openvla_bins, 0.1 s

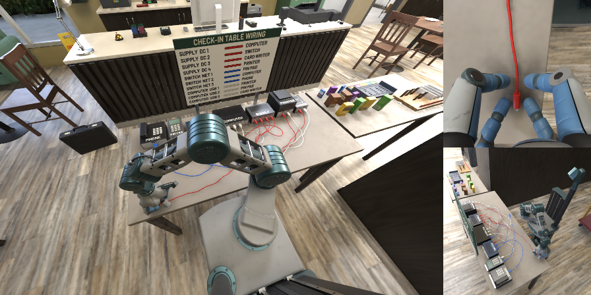R -279 249 677, -1 59 80, -47 71 -53, 36, tips 0 -28 158, 28 0 157, 0 28 157, -28 0 157. Base. Head -17 54. Camera 720, 0 -59 -81

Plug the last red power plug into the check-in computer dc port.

128 128 128 128 128 128 59 128 128 128 128 128 128 128 128 128 128 128 128 128 128 128 128 128
